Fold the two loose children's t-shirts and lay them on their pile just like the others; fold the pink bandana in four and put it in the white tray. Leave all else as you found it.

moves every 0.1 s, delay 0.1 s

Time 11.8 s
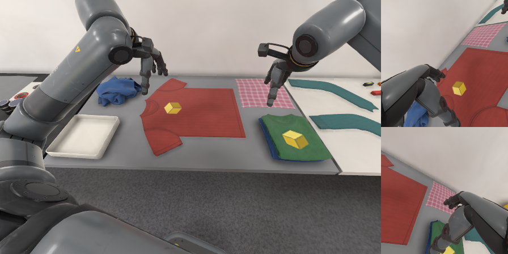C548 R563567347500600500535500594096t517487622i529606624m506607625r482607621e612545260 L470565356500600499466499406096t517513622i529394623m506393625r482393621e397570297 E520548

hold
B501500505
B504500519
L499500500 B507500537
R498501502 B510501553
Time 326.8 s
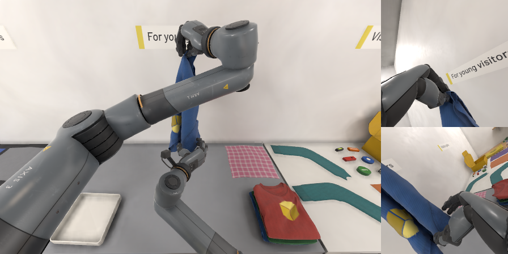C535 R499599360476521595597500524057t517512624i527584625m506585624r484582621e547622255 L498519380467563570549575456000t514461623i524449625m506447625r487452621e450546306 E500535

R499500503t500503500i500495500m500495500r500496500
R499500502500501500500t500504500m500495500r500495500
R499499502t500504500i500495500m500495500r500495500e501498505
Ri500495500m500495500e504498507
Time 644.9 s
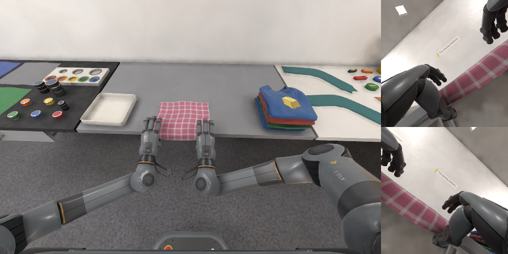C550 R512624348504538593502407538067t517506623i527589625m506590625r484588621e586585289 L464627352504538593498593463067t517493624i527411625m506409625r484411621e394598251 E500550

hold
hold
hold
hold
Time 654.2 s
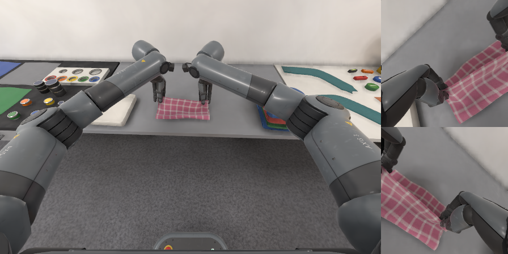C550 R513610381498592462504538592000t514543623i524548624m506552626r487548621e569561305 L465612383498592462496462408000t515456622i524449625m506450626r487452621e420566301 E500550

hold
R501500500500500499500
L500500500
Rt508534482
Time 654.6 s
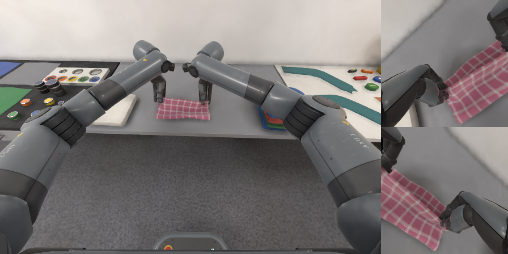C550 R513612382498592460504540591000t514543623i524548624m506552626r487548621e568561306 L466613384498591459496459409000t515456622i524449625m506450626r487452621e421566302 E500550

hold
R501501502 L500501500
R501502503 L499502501
R500502504 L499503501
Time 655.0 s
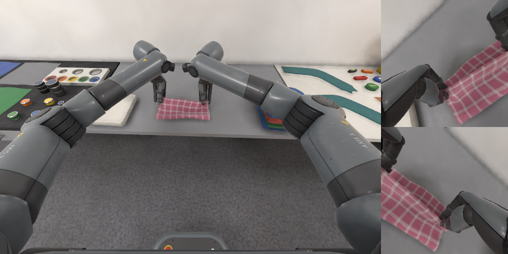C550 R514612382498591460505540591000t514544623i524549624m506552626r487548621e568561306 L466613384499591459496459409000t515456622i524449625m506450626r487452621e421566302 E500550

R499503506500499500500 L499504501
R499505507501499500500 L499506502501500501500
R499506507 L499507502e499499499
R500507507502500500500 L500507501502500500500
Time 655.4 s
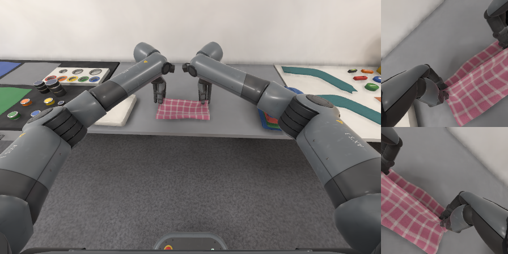C550 R513613385498592460504540592000t514544623i524549624m506552626r487548621e565561306 L465615385498592460496460408000t515456622i524449625m506450626r487452621e422566302 E500550

R500507507503500500500 L499506501503500500500
R500507505503500500500 L499506500503500500500
R499506504503500500500 L499505500503500500500
R499505503
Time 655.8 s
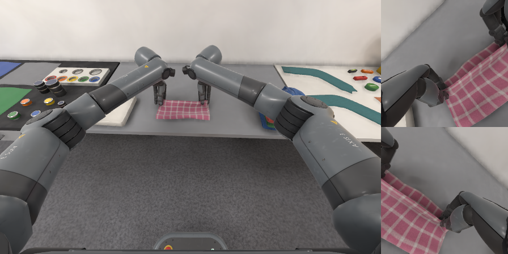C550 R513616388498593463504537593000t514544623i524549624m506552626r487548621e563562306 L465618385498593463496463407000t515456622i524449625m506450626r487452621e420567301 E500550

R500503502502500500500 L499502500501500500500
hold
hold
hold
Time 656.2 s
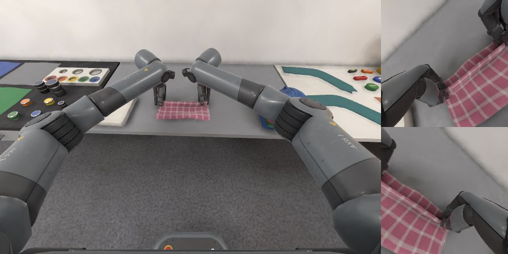C550 R513618389498594466504534594000t514544623i524549624m506552626r487548621e563563306 L465619385498594465496465406000t515456622i524449625m506450626r487452621e419568300 E500550

R500500500501499500500t508533482 L501500501502500499500t507469483
R500501501503499500500t506526488i499484493m500489494r500501500e507497499 L501500502504500499500t505476489i499516493m500509494r500499500
R501501502506500500500t504507497i500499499m500499497r499507500e510500499 L501501502506500499500t503495498i500501499m500498498r499492500
R501500502508500499500t503499500i500503500m500500498r500505500 L501501503508500500500t502502501i500497500m500497498r500495500
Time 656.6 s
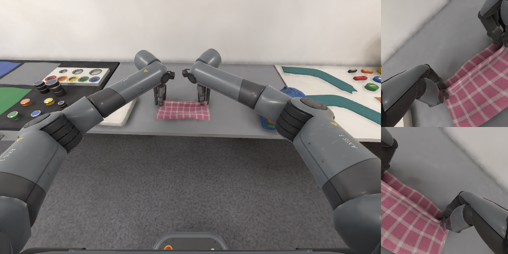C550 R513618389499595468503532595000t514543623i524549624m506552626r487548621e565562306 L465619386499595468496468405000t515456622i524449625m506450626r487452621e418569300 E500550

R501500502508500499500t503492501i500504499m500506499r499508500 L501500503508500500500t502511502i500495499m500492499r499490500
R500500503508500500500t503495501i501506500m500500498r500502500 L500499503508500499500t502508502m500498499r500498500
R500501503508500500500t503491500i501511499m500506498r499507500 L500500502508500499500t502512501i501492498m500493499r499494500
R500500503508500500500t501496500i501507500m500502500r500503500 L501499502508500499500t500503500i500496500m500498500r500498500
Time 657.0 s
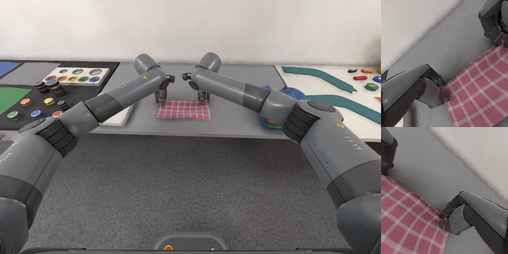C550 R513618390499598479504521598000t516538624i524553624m506556625r487555621e569564305 L465620388499598479496479402002t517463624i524445624m506443625r487443621e415571297 E500550

R500499502508500500500t500493500i501508501m500507501r499508500 L501499502508500499500t500506499i501493500m500494500r499493500
R500499502508500500500t499497500i500502501m500504501r500504500 L500499503508500500500t499501500i500498501m500497501r500496500
R500499502507500500500t499493500i501507501m500508500r499509500 L500500503507500500500t500507500i501493501m500492500r499492500
R499499502506500500500t500498500i500501500m500502500r500502500 L501499502506500500500t500502500i500498500m500497500r500497500
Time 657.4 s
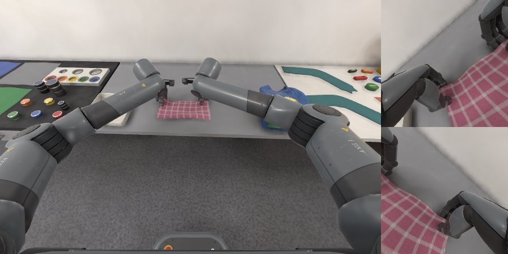C550 R513618392500600491504509600014t517531624i525563625m506562625r486562621e573566303 L466619389500600492496492400015t517469624i525438624m506438625r486438621e412573295 E500550

R500499502505500500500t500494500i501506500m500506500r499506500 L500499503506500500500t500507500i501493500m500493500r499493500
R501499502505500500500t500499500i500501500m500501500r500501500 L500499503506500499500t500501500i500499500m500499500r500499500
R500499502506500500500t500493500i501506500m500507500r499507500 L500498503505500499500t500506500i501494500m500494500r499494500
R500499502506500500500t500498500i500501500m500502500r500501500 L500498503505500500500t500502500i500499500m500499500r500499500
